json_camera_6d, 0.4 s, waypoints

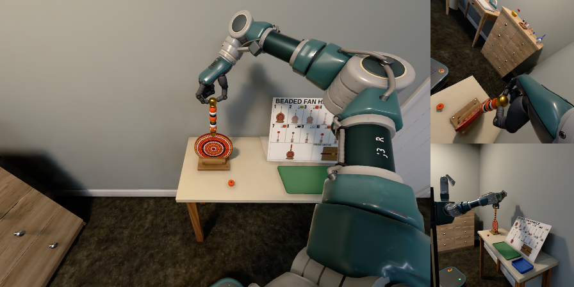R -9 -140 510, 1 74 67, -94 24 -25, 15, tips 18 26 106, 17 67 108, 6 45 63, -10 43 56, -22 42 51. Base. Head -25 42. Camera 554, 0 -74 -67
{"arm": {"position": [-0.009, -0.140, 0.510], "rotation": [0.347, 0.623, -0.701, -0.938, 0.240, -0.251], "gripper": 0.015, "thumb": [0.018, 0.026, 0.106], "index": [0.017, 0.067, 0.108], "middle": [0.006, 0.045, 0.063], "ring": [-0.010, 0.043, 0.056], "little": [-0.022, 0.042, 0.051]}, "base": [0.000, 0.000, 0.000], "head": [-0.437, 0.732]}

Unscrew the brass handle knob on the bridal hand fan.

{"arm": {"position": [-0.009, -0.141, 0.509], "rotation": [-0.497, 0.581, -0.644, -0.867, -0.333, 0.370], "gripper": 0.018, "thumb": [0.018, 0.025, 0.106], "index": [0.017, 0.070, 0.108], "middle": [0.006, 0.045, 0.069], "ring": [-0.010, 0.041, 0.062], "little": [-0.022, 0.041, 0.054]}, "base": [0.000, 0.000, 0.000], "head": [-0.435, 0.733]}
